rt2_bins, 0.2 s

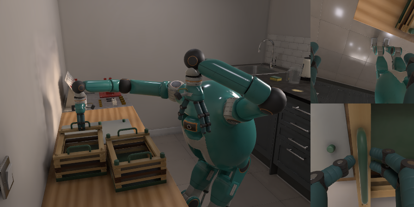R 613 -416 947, 3 3 -100, 30 95 4, 20, tips 0 -19 145, 12 18 146, -12 18 146. L 399 313 1169, 0 0 -100, 0 -100 0, 126, tips 0 75 145, 12 -74 147, -12 -74 147. Base. Camera 1004 1049 1552, -49 -81 -31, -85 52 -2

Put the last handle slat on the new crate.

0 128 128 122 128 128 128 245 128 128 128 128 128 128 128 128 128 128 128 128 128 128 128 0 128 128 128 128 128 128 128 128 128 128 128 128
